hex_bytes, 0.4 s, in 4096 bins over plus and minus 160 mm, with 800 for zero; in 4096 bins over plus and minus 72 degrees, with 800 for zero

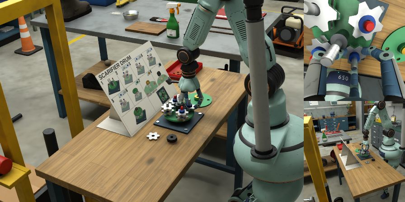R 105 909 1493, 0 100 0, 73 0 69, 35, tips 0 -25 146, 22 13 145, -22 13 145. Base. Camera 975, -3 50 86, 100 7 0

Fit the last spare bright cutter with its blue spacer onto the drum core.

7FF80080E800800800B9580074C83F8EB87486771187F869800800800
